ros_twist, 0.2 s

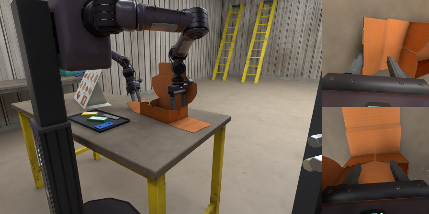R 487 -139 885, 0 -1 -100, -100 -1 0, 70. L 473 235 848, 1 -41 -91, 1 -91 41, 57. Base. Camera -265 -841 1181, 64 72 -28, 74 -67 -2

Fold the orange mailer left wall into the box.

right_twist: {linear: {x: 0.000, y: 0.000, z: 0.000}, angular: {x: 0.00, y: 0.00, z: 0.00}}
right_gripper: {position: 0.069}
left_twist: {linear: {x: -0.001, y: -0.052, z: 0.076}, angular: {x: -0.23, y: -0.01, z: 0.00}}
left_gripper: {position: 0.056}
cmd_vel: {linear: {x: 0.000, y: 0.000}, angular: {z: 0.00}}
